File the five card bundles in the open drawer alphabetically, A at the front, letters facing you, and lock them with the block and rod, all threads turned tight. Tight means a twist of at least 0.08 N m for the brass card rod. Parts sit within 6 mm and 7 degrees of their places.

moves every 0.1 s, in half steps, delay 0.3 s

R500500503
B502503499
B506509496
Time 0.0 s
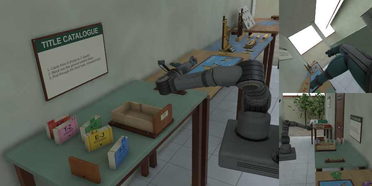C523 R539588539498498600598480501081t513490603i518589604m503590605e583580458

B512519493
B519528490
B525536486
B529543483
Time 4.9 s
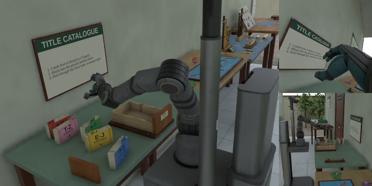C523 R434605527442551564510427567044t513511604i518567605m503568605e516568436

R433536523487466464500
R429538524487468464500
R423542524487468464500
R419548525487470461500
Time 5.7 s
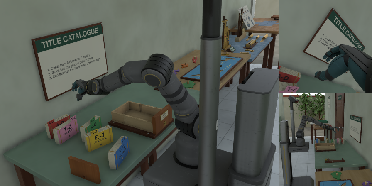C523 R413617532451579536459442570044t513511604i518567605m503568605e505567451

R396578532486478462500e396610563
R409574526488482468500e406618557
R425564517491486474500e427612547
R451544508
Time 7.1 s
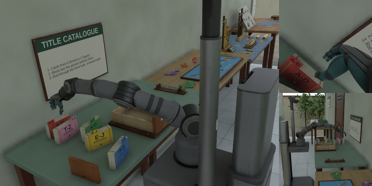C523 R386638540480596517426474562044t513511604i518567605m503568605e478594470

hold
R501516486499498498500
R499532474e495508475
R498548473
R499556480500498500500t500503500i500497500m500497500
R501558492t500505500i500495500m500495500
R500552497i500495500
R501536502t500505500i500495500m500495500
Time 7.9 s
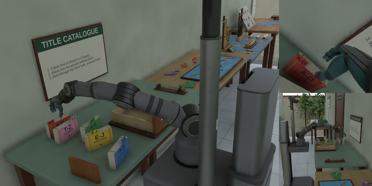C523 R385642537480597516426474562044t513511604i518567605m503568605e477595467

R501520502t500504500i500494500m500495500
Rt500504500i500494500m500495500
Rt500504500i500494500m500495500
Rt500499500i500499500m500495500
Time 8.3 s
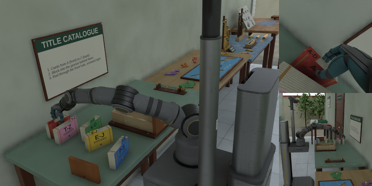C523 R385650536480597516425474561034t513516604i518562605m504563605e476597467

Rt500510498i500493498m500497499
Rt502521494i499486496m500495498
Rt503530490i499482494m500493497
R501496502t503528490i499482494m500492497
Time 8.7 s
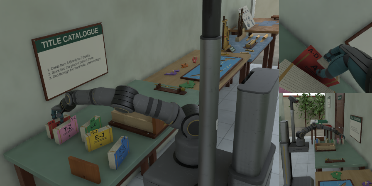C523 R385651536480597516425474561028t513518605i518558606m503558606e476597467

R501472502t503528490i500481493m500490496
R501442502
R500406500
R500382500
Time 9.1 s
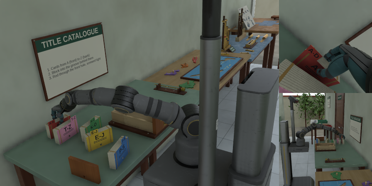C523 R385651536480597516425474561025t513520604i517557605m503558605e476597467

R501370502
R501370502
R503388503
R501412502
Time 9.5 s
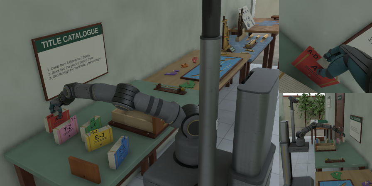C523 R385640536480597516425474561025t513520604i519556605m503557605e477595466

R501444502
hold
hold
hold
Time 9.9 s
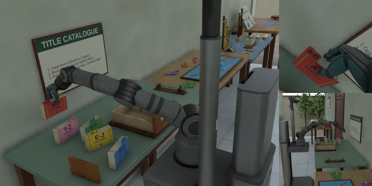C523 R385622536480597516425474561025t513520604i519556605m503557605e479592469

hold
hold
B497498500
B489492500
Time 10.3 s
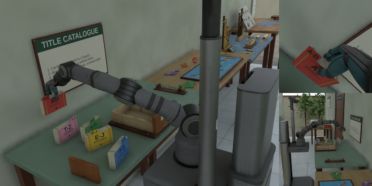C523 R385619536480597516425474561025t513520604i519556605m503557605e479591470

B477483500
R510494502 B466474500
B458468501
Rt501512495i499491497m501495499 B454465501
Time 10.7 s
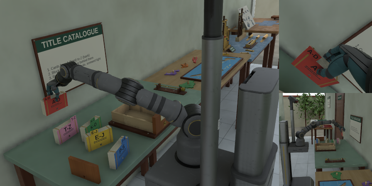C523 R388619536480597516425475561025t513520604i519556605m503557605e482592470

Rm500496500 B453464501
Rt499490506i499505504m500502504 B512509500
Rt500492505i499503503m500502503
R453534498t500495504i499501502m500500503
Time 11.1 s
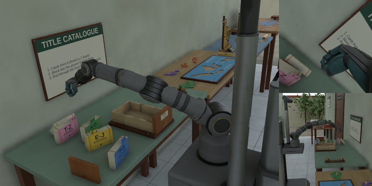C523 R412619536480597516425474561000t513540599i518545602m504547601e503591470

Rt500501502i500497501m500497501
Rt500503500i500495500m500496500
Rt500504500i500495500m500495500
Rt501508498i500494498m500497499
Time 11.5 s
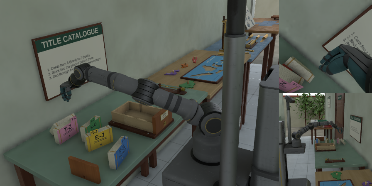C523 R399623536482597516424476561003t513532604i517547605m504548605e499593472

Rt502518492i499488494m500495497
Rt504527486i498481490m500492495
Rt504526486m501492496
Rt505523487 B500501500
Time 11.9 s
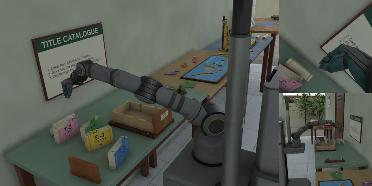C523 R404619536480597516425474561000t512536604i518543606m504543605e498591470

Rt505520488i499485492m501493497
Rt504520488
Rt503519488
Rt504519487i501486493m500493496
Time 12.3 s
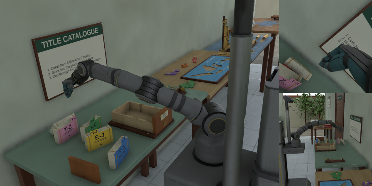C523 R404618536480597516425474561000t511542602i518540604m505543605e499591470

R503504503500498503500t504517488i502488494m500495497
R505520509501496507500t502503495i503499499m500504500
R507536515500492513500t502481501i505517504m500517503
R509550516502490517500t501468502i505528504m499523503
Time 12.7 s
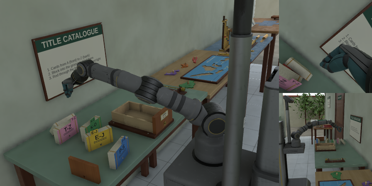C523 R404619536480597516425474561000t509541601i515539604m502543604e498591470

R510558521503490519500t501469502i503524503m500518501
R510560521504490520500t501481501i501518500m501513500e516478510
R511562522504490520500i500508499m502506499e517478523
R513562521504490520500t501499501i499503499e519480537
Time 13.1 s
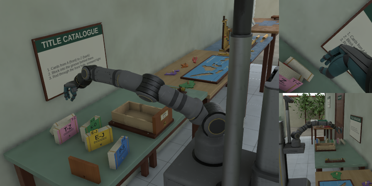C523 R404624537473595516424469558025t510521603i519558608m501560607e500589469

R513560521503490519500t501500501e518484545
R513556521503490516500t501501501e509498535
R510546518503492513500i499500499e496510517
R506530513503494510500
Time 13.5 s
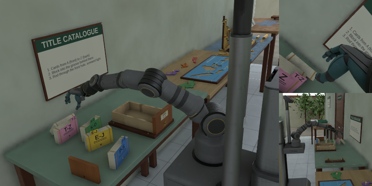C523 R405634540461591515425459553047t511509603i519569607m503568606e502585471

Rt501501500i499499499
Rm501499499
hold
Rt501501501
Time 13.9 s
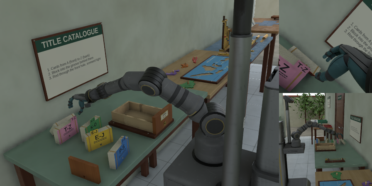C523 R407641543455588515426454549046t511510604i518569606m503569606e503586475

hold
R500504503
R493518504500502503500
R484532506501502504500e473540487
R478544508502502506500e463558482
